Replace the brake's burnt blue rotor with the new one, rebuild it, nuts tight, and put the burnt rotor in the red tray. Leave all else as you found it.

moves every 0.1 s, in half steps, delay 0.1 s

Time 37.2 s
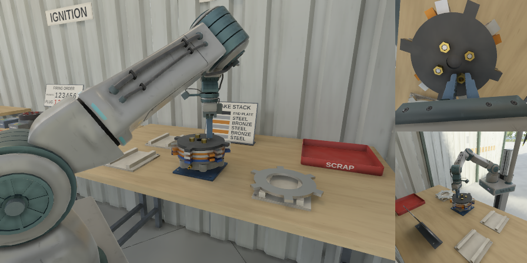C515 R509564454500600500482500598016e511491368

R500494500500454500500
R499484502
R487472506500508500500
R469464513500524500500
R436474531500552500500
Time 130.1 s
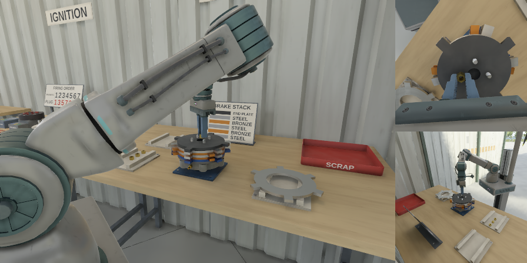C515 R500558444500600500463500593016e516489359

R397492527500578500500e450470541
R380504532500590500500e441474552
R378510534499594502500e436478556
R381518531499598502500e430480557
R381530531500600500500e428488557
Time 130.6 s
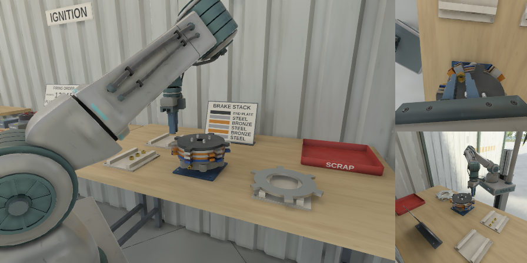C515 R470559452500600499543501590016e500482372

R383542530500602500500e428496557
R386548530502602501500e425502558
R389550529502600501500e422508556
R389554529500600500500e417516555
R395560528500600500500e416522554
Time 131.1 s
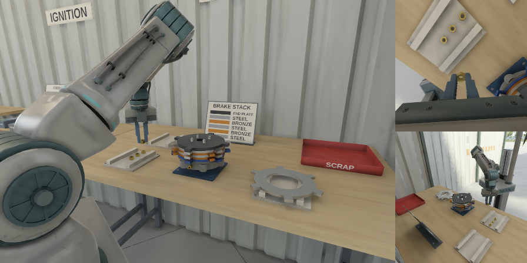C515 R439572460500600499598500519016e479484387

R404566525502596501500e422528549
R434570516502574501500
R466570508502550501500
R491556503502530501500
R499536502500516500500
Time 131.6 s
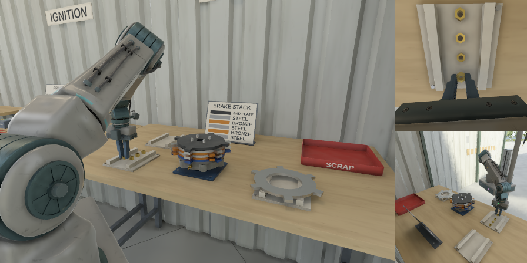C515 R424589464500600500593500462016e465490396

R501516498
R500504500500502500500
hold
hold
R501502498500500500514
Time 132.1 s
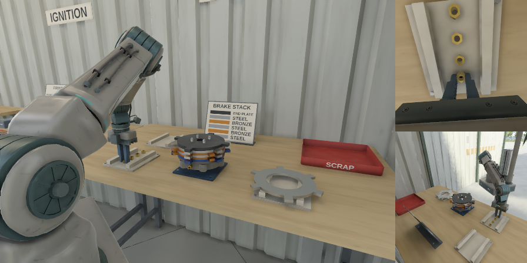C515 R424592464500600500590500457016e464492397

hold
hold
hold
R500482500500504500500
R503452499500510500500
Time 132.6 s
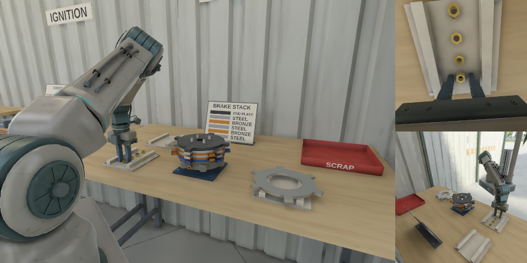C515 R424591464500600500590499456030e464491397

R524424497502528501500
R558412489500550500500e529442457
R592414482499566502500
R612424481499572502500
R620432479500574500470
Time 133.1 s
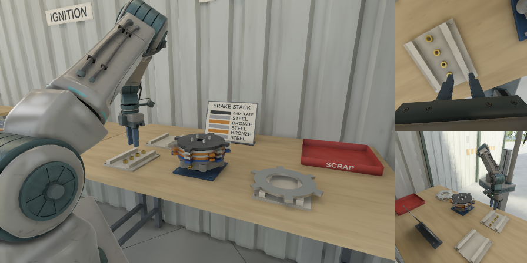C515 R442570461500600500560500420030e471477385

R623440479500576500500
R627448479500576500500
R630460479497576501500
R633474478497576501500e535488466
R635488478500574500500e538498472
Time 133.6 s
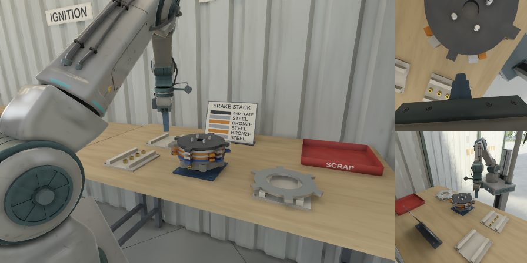C515 R473558456500600500500500400000e478468375

R628496478500568500500e533502479
R612500481500558500500e528506487
R578502487498542499500e521506495
R536502493
R508502498501504498500
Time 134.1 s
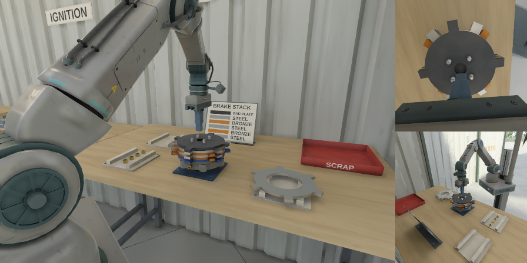C515 R501557452499600499450499413000e486469370

hold
hold
R500518500
R500536500
R501540498
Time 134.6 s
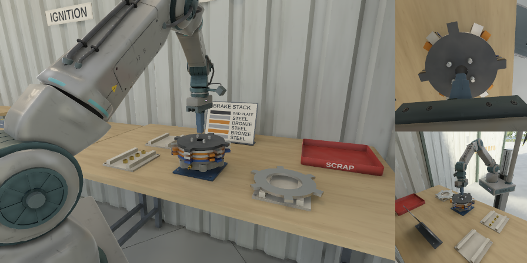C515 R501561452500600500450500413000e487470371

R499530497
R498520499
R500518500
R502516501
R500512500
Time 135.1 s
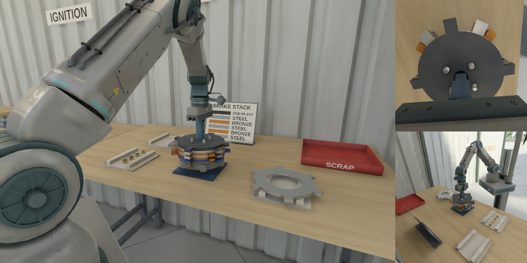C515 R501568451500600500450500413000e488472372

R500506500
R500502500500500500510
hold
hold
hold
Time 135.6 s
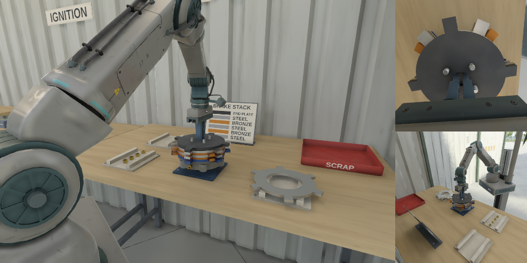C515 R501568451500600500450500413007e488472373

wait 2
R500498500
R500494500
R500488500
R498478499
R493458503500498500500
R483446508500496500500
R448456523500490500500
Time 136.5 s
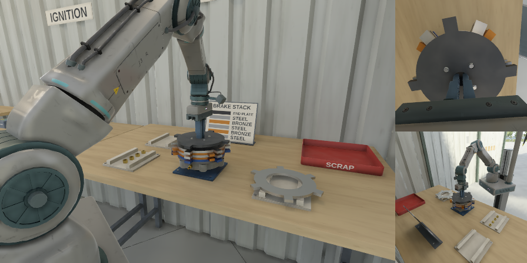C515 R501563451500600499451500413006e486470371

R405474545502480501500e470504523
R392492550500476500500e468514534
R397498549500478500500e463516538
R399496546502478501500e460518538
R398498545502478501500e460522538
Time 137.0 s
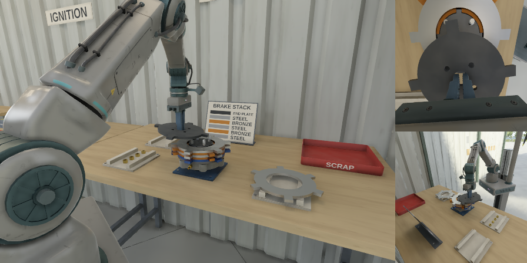C515 R480559461500600500465500406007e479472378

R399498546500478500500e458526541
R398498547500478500500e454532544
R398500547500478500500
R401506544500478500500
R407524541502480501500
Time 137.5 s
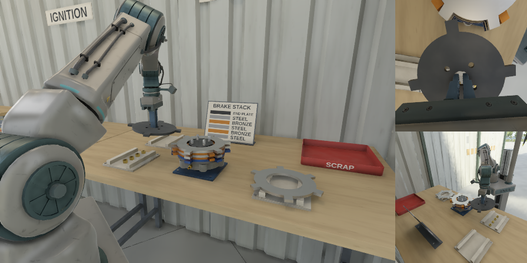C515 R449560475500600499487499401007e463483392

R419550537502482501500
R444576525500486500500
R468592515
R488588504502498501500
R497572501
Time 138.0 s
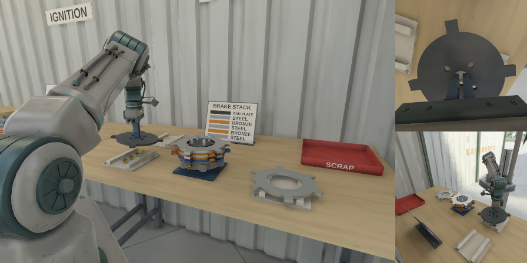C515 R433579483500600499499499400007e455497401

R503548499e509524508
R503528499
R501512498500500500500
hold
hold
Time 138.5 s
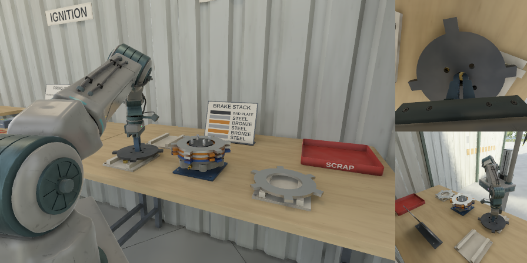C515 R433589483500600500500500400007e456501403

R501500498500500500495
hold
hold
hold
R500484500
R500454500
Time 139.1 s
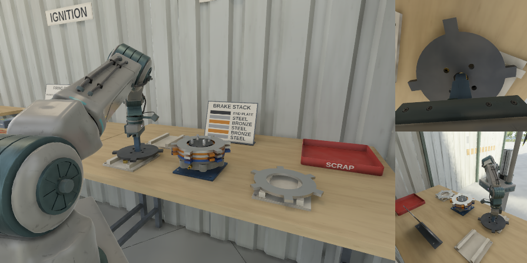C515 R433589482500600500500500400000e456500402

R499436504516496501500
R499440512545490501500
R502450516567486501500
R499458516573484503500
R496468517570484506500e495422443
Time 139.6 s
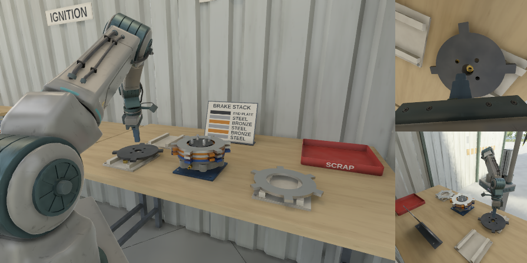C515 R434575485498594535507535406000e459477389

R492478512555486508500
R491486506540488508500
R492488504534490506500e401476486
R492484504534490506500e400488491
R496476509545490508500e428502500
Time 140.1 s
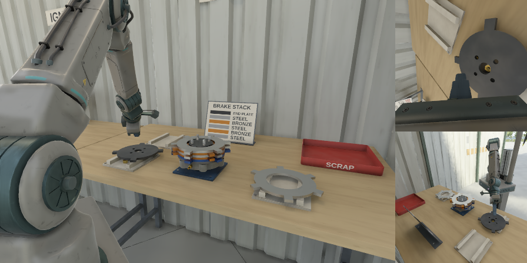C515 R432570487486570570513572431000e442468382

R497470512560486514500e458520515
R502474508557488512500
R503486502
R502496501509500501500
hold
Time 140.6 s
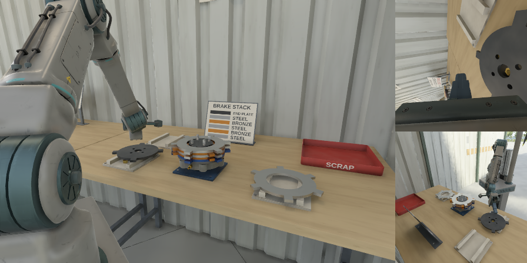C515 R432564489475538589511592463000e436471385

hold
hold
B496500500
B485500499
B470500498
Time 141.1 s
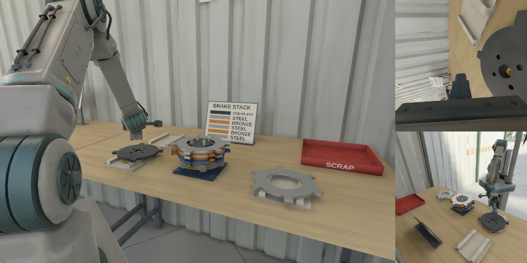C515 R431564489475538589510593464000e436471385

B457500496
B447500496
B443500495
B444500495
B451500495
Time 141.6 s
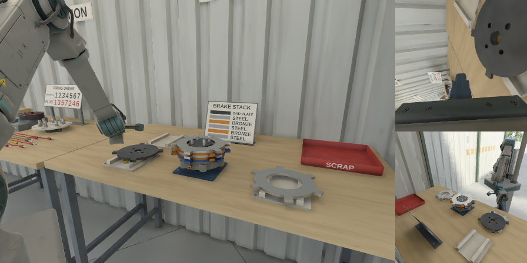C515 R412564473476537590510593464000e413471368

B461500496
B475500497
hold
hold
hold
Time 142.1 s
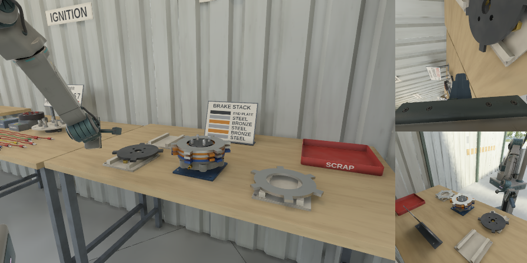C515 R402564465477537590510593464000e405471361

hold
R498498499
hold
hold
hold
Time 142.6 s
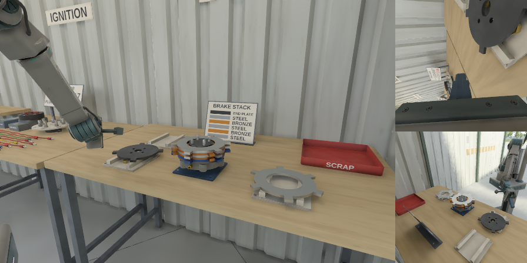C515 R403564465477538590509593464000e405471361

R537502474500508500524
R575504446498518499500
R600504430497524501500e517476478
R608506425497524501500e518478481
R616508428497526501500e524482482
